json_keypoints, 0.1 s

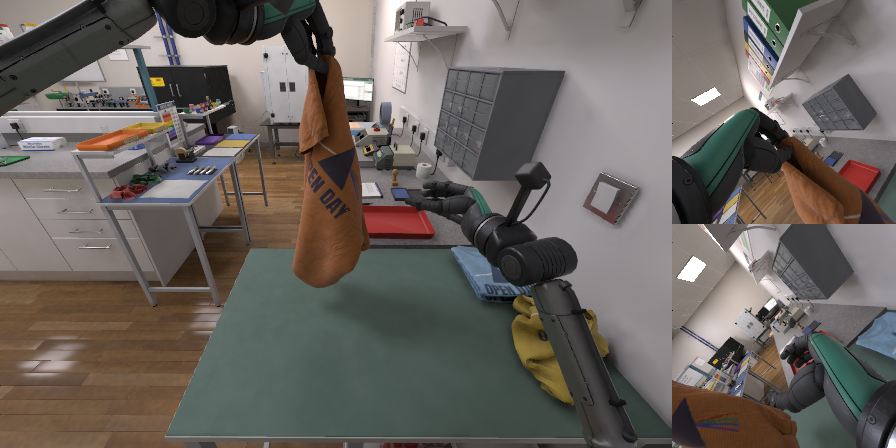R 567 -163 1227, 63 77 -11, 77 -64 0, 55, tips 15 12 124, 21 82 125, 4 82 125, -12 82 122, -28 84 109. L 595 20 1437, 58 -39 -71, -59 39 -70, 0, tips 17 -46 121, 20 -60 126, 4 -58 125, -12 -53 121, -28 -55 109. Base. Head 0 30. Camera 102 -1 1448, 85 0 -52, 0 -100 0
{"right": {"points": [491.5, -255.2, 1240.2, 538.6, -139.4, 1226.9, 596.3, -187.1, 1226.8], "thumb": [14.7, 11.7, 124.4], "index": [20.8, 81.5, 125.5], "middle": [3.8, 81.6, 125.3], "ring": [-12.4, 81.9, 121.8], "little": [-28.0, 83.9, 108.9]}, "left": {"points": [524.5, 67.0, 1522.3, 588.7, 24.3, 1429.9, 600.6, 16.4, 1444.0], "thumb": [17.1, -46.0, 121.4], "index": [20.4, -60.0, 125.8], "middle": [4.5, -57.7, 124.8], "ring": [-12.1, -53.1, 121.4], "little": [-28.0, -55.0, 109.3]}, "base": [0.0, 0.0, 0.000], "head": [0.000, 0.525]}

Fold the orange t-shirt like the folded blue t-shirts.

{"right": {"points": [489.2, -255.6, 1235.8, 533.2, -138.5, 1222.6, 592.3, -184.9, 1222.5], "thumb": [14.8, 11.4, 124.4], "index": [20.7, 81.3, 125.5], "middle": [3.9, 81.4, 125.4], "ring": [-12.4, 82.1, 121.8], "little": [-28.0, 84.0, 108.9]}, "left": {"points": [523.5, 76.7, 1521.8, 581.5, 25.9, 1429.3, 592.2, 16.5, 1443.4], "thumb": [18.3, -61.0, 113.9], "index": [20.5, -44.8, 119.8], "middle": [4.7, -52.3, 122.4]}, "base": [0.1, -0.1, 0.000]}
